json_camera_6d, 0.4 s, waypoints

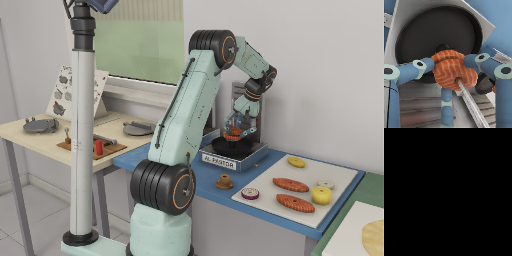R 169 8 1372, -29 79 54, -73 -55 41, 50, tips 0 -30 145, 31 15 146, -30 15 146. Base. Camera 580, -2 -95 -32
{"arm": {"position": [0.169, 0.008, 1.372], "rotation": [-0.618, 0.270, -0.739, -0.729, -0.548, 0.409], "gripper": 0.050, "thumb": [0.000, -0.030, 0.145], "index": [0.031, 0.015, 0.146], "middle": [-0.030, 0.015, 0.146]}, "base": [0.000, 0.000, 0.000]}

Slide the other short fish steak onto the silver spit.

{"arm": {"position": [0.169, 0.016, 1.375], "rotation": [-0.616, 0.265, -0.742, -0.732, -0.540, 0.415], "gripper": 0.068, "thumb": [0.000, -0.042, 0.146], "index": [0.037, 0.021, 0.146], "middle": [-0.037, 0.020, 0.146]}, "base": [0.000, 0.000, 0.000]}
